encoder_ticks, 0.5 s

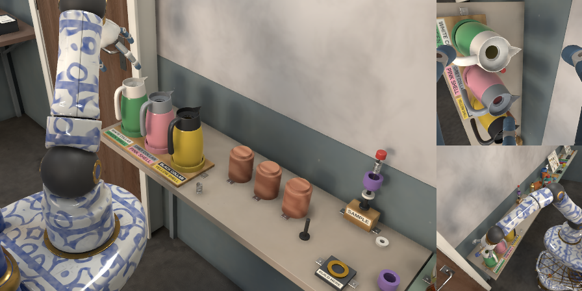R joints -33 34 24 79 -47 60 111, 535 381 292, 52 -6 -85, 66 -61 45, 129, tips 0 -73 147, 63 36 147, -63 36 147. Torso joints 497. Base. Camera -305 -615 853, 67 48 -57, 61 -79 5
1667,2432,2320,2947,1509,2733,3314,129,0,-73,147,63,36,147,-63,36,147,497,0,0,2048

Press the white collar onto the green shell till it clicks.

done
